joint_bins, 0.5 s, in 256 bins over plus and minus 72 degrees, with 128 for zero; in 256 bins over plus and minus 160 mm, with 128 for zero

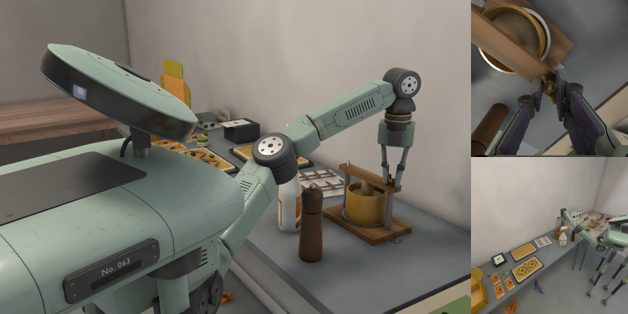R joints -13 120 88 42 70 113 -55, 827 -116 173, -1 0 -100, 37 -93 0, 17. Torso joints 617. Base. Camera -223 -600 621, 66 67 -33, 70 -71 -3

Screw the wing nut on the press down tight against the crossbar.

129 128 128 126 128 129 129 77 128 128 128 128
